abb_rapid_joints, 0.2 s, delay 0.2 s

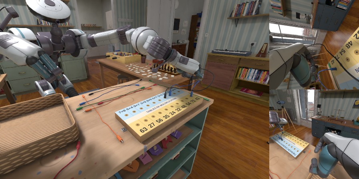R joints 118 71 -66 108 89 -61 47, 763 -308 243, 0 48 -88, 100 -1 0, 11, tips 24 36 133, 26 81 135, 8 54 93. L joints 136 16 -111 55 46 -68 31, 1088 214 158, 16 73 -67, -99 14 -8, 0, tips 24 -44 133, 28 -70 136, 9 -56 78. Torso joints 282. Camera 1193 -467 372, -53 74 -41, 82 58 -2
T_ROB_R: MoveAbsJ [118.4,71.1,-66.0,107.6,89.4,-61.2,46.9], vmax, fine, tool0;
T_ROB_R: g_MoveTo 11.1;
T_ROB_R: Set_thumb [24.3,36.1,133.2];
T_ROB_R: Set_index [26.2,80.7,134.9];
T_ROB_R: Set_middle [8.4,54.4,93.1];
T_ROB_L: MoveAbsJ [135.6,15.9,-111.0,54.7,45.9,-68.3,31.0], vmax, fine, tool0;
T_ROB_L: g_MoveTo 0.0;
T_ROB_L: Set_thumb [24.0,-44.1,133.1];
T_ROB_L: Set_index [27.7,-69.7,135.8];
T_ROB_L: Set_middle [8.9,-56.2,78.5];
Set_torso [282.0];

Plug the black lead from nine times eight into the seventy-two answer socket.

T_ROB_R: MoveAbsJ [118.4,71.2,-66.0,107.6,89.5,-61.2,46.9], vmax, fine, tool0;
T_ROB_R: g_MoveTo 10.9;
T_ROB_R: Set_thumb [23.8,36.4,132.9];
T_ROB_R: Set_index [26.4,80.3,134.6];
T_ROB_R: Set_middle [8.4,54.4,93.2];
T_ROB_L: MoveAbsJ [130.9,14.1,-113.9,53.6,41.7,-67.1,36.1], vmax, fine, tool0;
T_ROB_L: g_MoveTo 0.3;
T_ROB_L: Set_thumb [25.6,-51.0,130.1];
T_ROB_L: Set_index [28.9,-62.2,131.8];
Set_torso [281.1];
